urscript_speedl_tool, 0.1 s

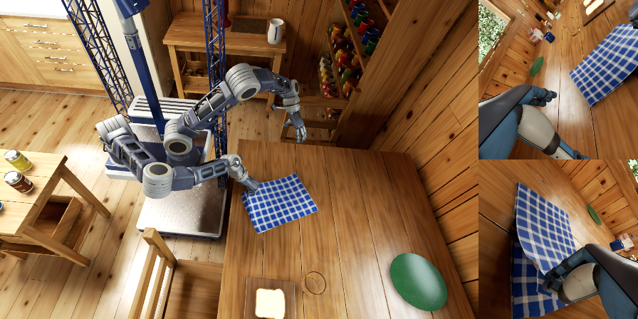R 86 1052 586, 0 100 0, 93 0 -38, 0, tips 14 29 104, 18 39 104, 3 38 105, -11 38 102. L 282 894 815, 0 100 0, -49 0 87, 81, tips 13 18 99, 17 -94 102, 4 -97 101, -10 -97 98. Camera 1116, 2 81 59, 100 -2 0

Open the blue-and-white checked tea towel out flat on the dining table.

speedl(in_tool([-0.002, 0.010, -0.012, 0.00, 0.00, 0.00]), a=5) # right
rq_move(255) # right
set_thumb([0.000, 0.000, 0.000]) # right
set_index([0.000, 0.000, 0.000]) # right
set_middle([0.000, 0.000, 0.000]) # right
set_ring([0.000, 0.000, 0.000]) # right
speedl(in_tool([0.000, 0.000, 0.000, 0.00, 0.00, 0.00]), a=5) # left
rq_move(1) # left
set_thumb([0.000, 0.000, 0.000]) # left
set_index([0.000, 0.000, 0.000]) # left
set_middle([0.000, 0.000, 0.000]) # left
set_ring([0.000, 0.000, 0.000]) # left
